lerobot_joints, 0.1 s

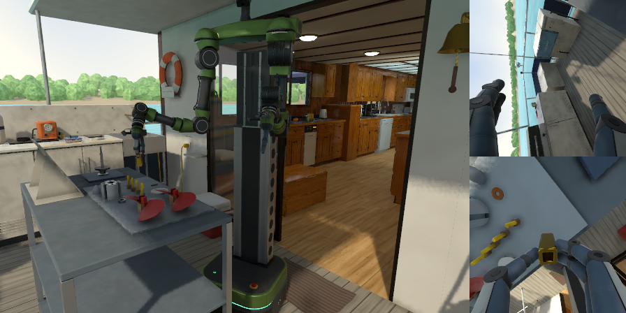R joints 39 1 109 38 -94 118, 435 -422 168, -1 0 -100, -85 -53 0, 21, tips 0 -19 145, 12 19 146, -12 19 146. L joints 13 -14 140 0 -98 0, 495 313 331, 91 20 -37, -36 -8 -93, 126, tips 0 75 145, 12 -74 147, -12 -74 147. Torso joints 798. Base. Camera 1489 743 456, -86 -47 -20, -48 87 0
{"right_j1.pos": 39.0, "right_j2.pos": 1.3, "right_j3.pos": 109.3, "right_j4.pos": 37.5, "right_j5.pos": -94.5, "right_j6.pos": 117.6, "right_grip.pos": 17, "right_thumb_x.pos": 0.0, "right_thumb_y.pos": -19.4, "right_thumb_z.pos": 144.8, "right_index_x.pos": 11.5, "right_index_y.pos": 19.4, "right_index_z.pos": 146.2, "right_middle_x.pos": -11.5, "right_middle_y.pos": 18.8, "right_middle_z.pos": 146.4, "left_j1.pos": 12.5, "left_j2.pos": -14.3, "left_j3.pos": 140.4, "left_j4.pos": -0.1, "left_j5.pos": -97.6, "left_j6.pos": -0.1, "left_grip.pos": 100, "left_thumb_x.pos": 0.0, "left_thumb_y.pos": 75.2, "left_thumb_z.pos": 145.4, "left_index_x.pos": 11.5, "left_index_y.pos": -74.0, "left_index_z.pos": 146.6, "left_middle_x.pos": -11.5, "left_middle_y.pos": -74.0, "left_middle_z.pos": 146.6, "t1.pos": 798.0, "forward.pos": 0.0, "left.pos": 0.0, "turn_left.pos": 0.0}

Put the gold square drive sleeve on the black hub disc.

{"right_j1.pos": 45.3, "right_j2.pos": 6.6, "right_j3.pos": 107.6, "right_j4.pos": 35.0, "right_j5.pos": -93.2, "right_j6.pos": 124.8, "right_grip.pos": 5, "right_thumb_x.pos": 0.0, "right_thumb_y.pos": -3.7, "right_thumb_z.pos": 138.8, "right_index_x.pos": 11.5, "right_index_y.pos": 8.1, "right_index_z.pos": 142.0, "right_middle_x.pos": -11.5, "right_middle_y.pos": 5.9, "right_middle_z.pos": 141.7, "left_j1.pos": 12.6, "left_j2.pos": -14.3, "left_j3.pos": 140.4, "left_j4.pos": 0.0, "left_j5.pos": -97.6, "left_j6.pos": -0.1, "left_grip.pos": 100, "left_thumb_x.pos": 0.0, "left_thumb_y.pos": 75.2, "left_thumb_z.pos": 145.4, "left_index_x.pos": 11.5, "left_index_y.pos": -74.1, "left_index_z.pos": 146.5, "left_middle_x.pos": -11.5, "left_middle_y.pos": -74.1, "left_middle_z.pos": 146.5, "t1.pos": 798.1, "forward.pos": 0.0, "left.pos": 0.0, "turn_left.pos": 0.0}
